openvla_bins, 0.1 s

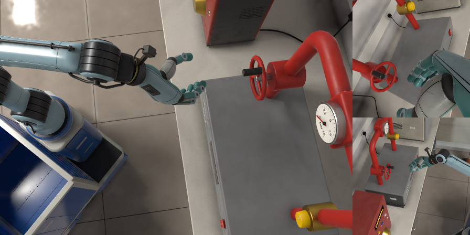R 45 -118 864, 63 -46 63, 40 88 25, 58, tips 18 18 148, 25 94 149, 5 93 149, -15 95 145, -33 97 130. Camera 2093, 1 -25 -97

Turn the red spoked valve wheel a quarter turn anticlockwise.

136 131 129 131 130 131 129 128 128 128 128 128 128 128 128 128 128 128 128 128 128 128
